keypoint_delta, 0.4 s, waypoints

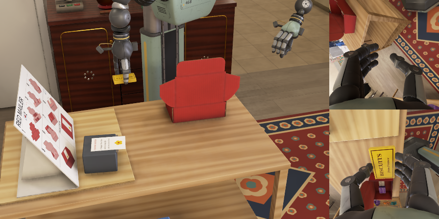R -173 751 1527, 0 100 -1, -23 1 97, 49, tips 0 -35 145, 23 32 147, 0 32 147, -23 32 147. L 504 801 1834, -46 77 -45, 53 64 55, 27, tips 0 23 145, 23 -21 147, 0 -21 146, -23 -21 146. Base. Camera 934, -1 51 86, 100 2 0

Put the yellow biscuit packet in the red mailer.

R648447518498500517506499489t500510498i500494499m500494499r500494499 L500500500498497497503503502t500500500i500500500m500500500r500500500 B500500500
